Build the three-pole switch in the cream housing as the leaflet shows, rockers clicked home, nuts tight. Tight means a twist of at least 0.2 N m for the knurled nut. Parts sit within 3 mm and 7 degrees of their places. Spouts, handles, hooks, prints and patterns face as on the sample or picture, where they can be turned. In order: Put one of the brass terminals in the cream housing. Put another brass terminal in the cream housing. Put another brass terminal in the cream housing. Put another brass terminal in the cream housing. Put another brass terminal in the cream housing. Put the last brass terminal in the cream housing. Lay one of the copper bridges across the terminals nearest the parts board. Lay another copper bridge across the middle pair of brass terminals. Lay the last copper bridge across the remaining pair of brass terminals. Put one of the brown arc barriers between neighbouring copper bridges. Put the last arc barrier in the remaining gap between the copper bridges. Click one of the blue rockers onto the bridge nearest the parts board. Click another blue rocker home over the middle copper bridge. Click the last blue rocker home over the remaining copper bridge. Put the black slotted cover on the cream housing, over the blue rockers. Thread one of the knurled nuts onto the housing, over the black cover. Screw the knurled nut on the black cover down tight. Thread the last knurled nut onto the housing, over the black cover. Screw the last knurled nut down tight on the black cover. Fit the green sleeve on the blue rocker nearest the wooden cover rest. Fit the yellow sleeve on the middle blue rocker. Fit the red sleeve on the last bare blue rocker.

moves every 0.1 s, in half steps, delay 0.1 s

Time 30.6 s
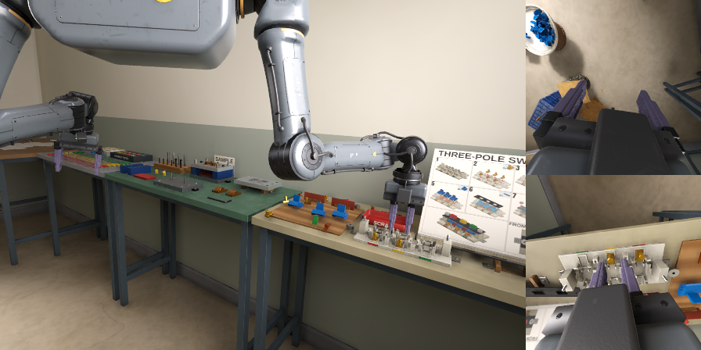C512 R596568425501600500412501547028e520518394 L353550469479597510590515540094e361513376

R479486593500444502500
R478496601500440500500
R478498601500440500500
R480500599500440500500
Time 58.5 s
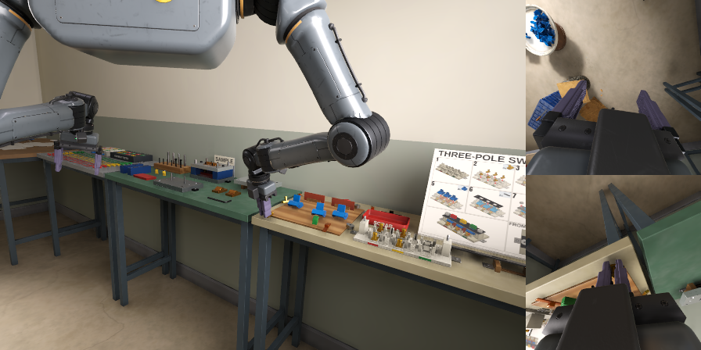C512 R508581474518595526435492575010e549507388 L353550470479597510590515540094e361513376

Re522492521
Re518492523
R498500500e516492526
Re516492526
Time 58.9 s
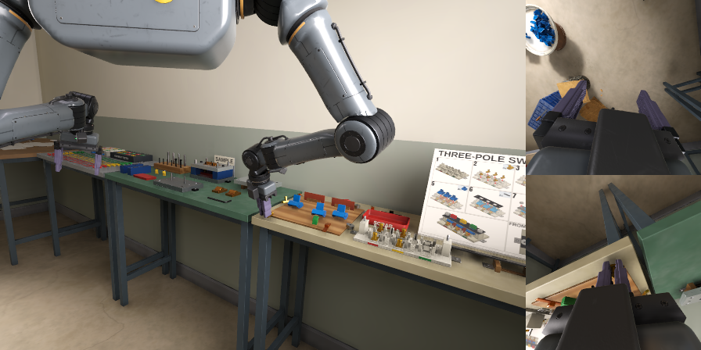C512 R508581474519595526435492575010e554505393 L353550469479597510590515540094e361513376

Re515492528
Re515490532
Re516490534
Re514490538
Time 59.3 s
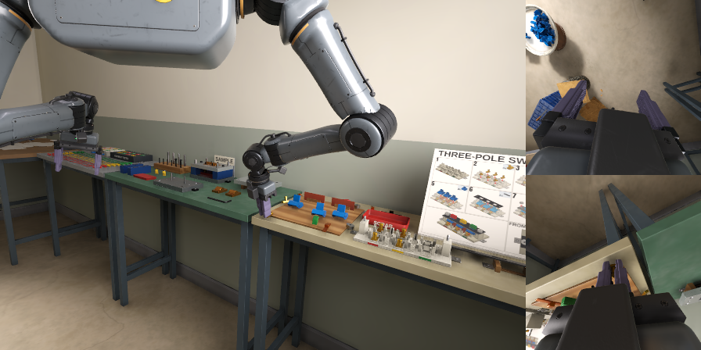C512 R507581474518595526434492575010e558502400 L353550470479597510590515540094e361513376

R500500500498500502500e515488540
Re515486542
Re513484544
Re514482546
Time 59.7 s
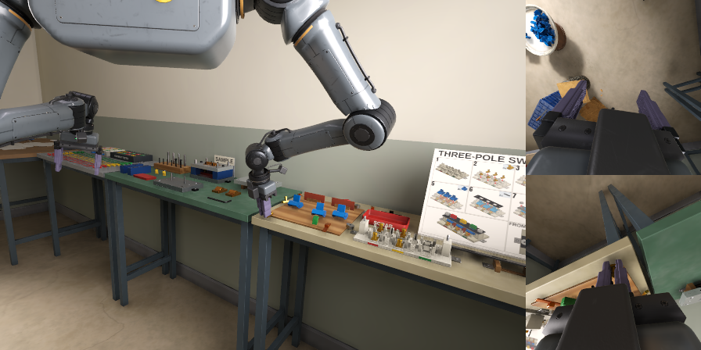C512 R507581474518595526434492575010e562499410 L353550470479597510590515540094e361513376

Re512480549
Re510480551
Re508478551
Re506476550
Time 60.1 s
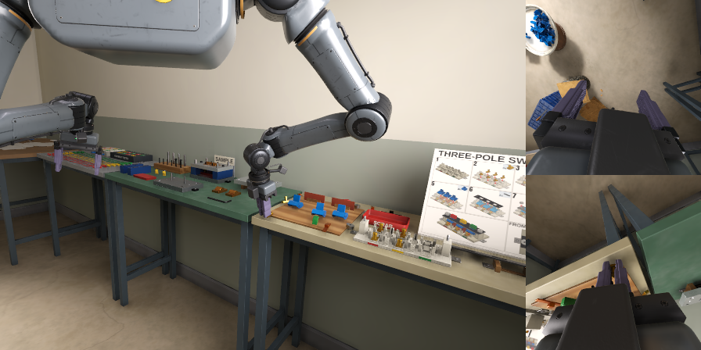C512 R507581474518595526434492575010e565494421 L353550469479597510590515540094e361513376

R502498500e504480538
R502492500e501492516
R502476498500502500500
R505456495500508502500
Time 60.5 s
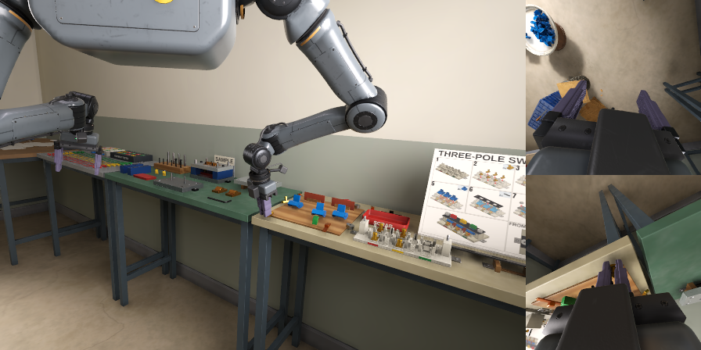C512 R508580474518595525434492575010e566490428 L353550470479597510590515540094e361514376

R527440492501522506500e517482495
R554436483504540512500e542456485
R579442475505554515500
R592458467503560518500
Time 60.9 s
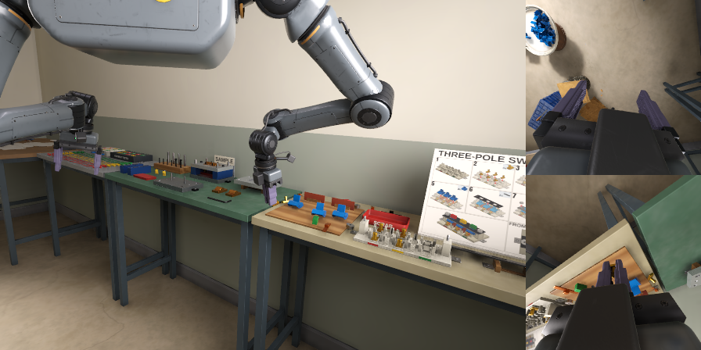C512 R514568472517595524449487585010e570486426 L352550470479597510590515540094e361513376

R596474466503564520500
R596488468503564520500
R596496468503564518500
R596500468503564516500
